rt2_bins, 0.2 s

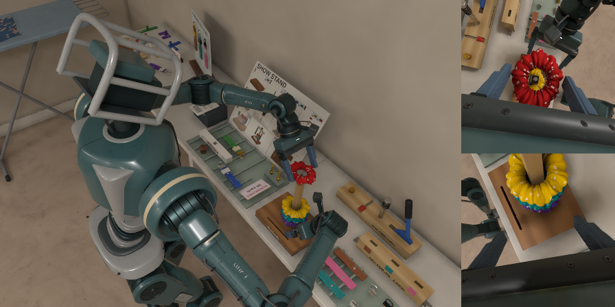R 421 -303 876, 13 50 -85, 97 -26 0, 110. L 454 -222 1060, 0 -55 -84, -100 1 -1, 83. Base. Camera -159 -713 1932, 40 56 -72, 81 -58 -1

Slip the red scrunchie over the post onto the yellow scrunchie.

0 128 128 128 128 128 128 0 129 127 113 128 128 128 63 128 128 128
